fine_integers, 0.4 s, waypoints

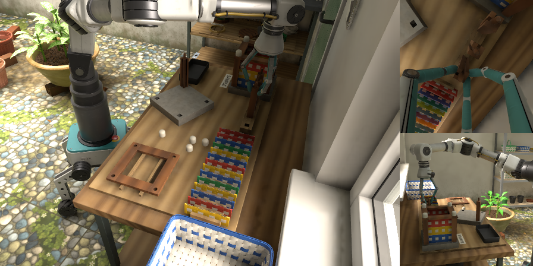R 625 -469 926, -2 2 -100, 86 -50 -3, 15, tips 0 -24 200, 7 5 199, -7 5 199. Base. Camera 247 -1252 1481, 17 73 -67, 98 -19 5
62453,-46859,92595,-27018,-15537,190,1478,0,-2412,19964,726,491,19929,-684,502,19938,0,0,0

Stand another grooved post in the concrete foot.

61357,-46356,95841,-27614,-14622,186,0,0,-959,19584,178,-512,19554,-108,-539,19580,3,11,0
